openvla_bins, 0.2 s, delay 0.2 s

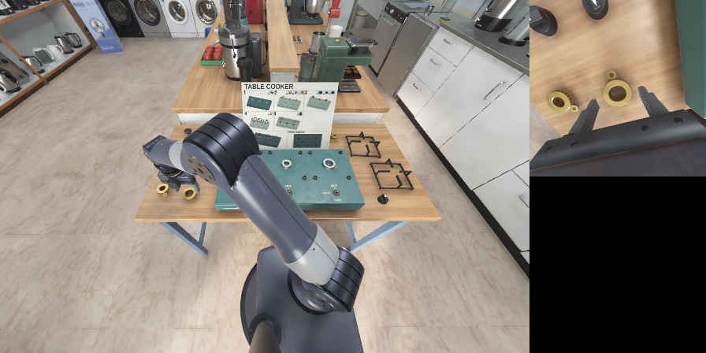R -310 51 705, 0 58 82, 100 5 -3, 74. Base. Head 0 55. Camera 655, 0 -57 -82

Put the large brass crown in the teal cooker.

128 132 133 128 128 128 172 128 128 128 128 128
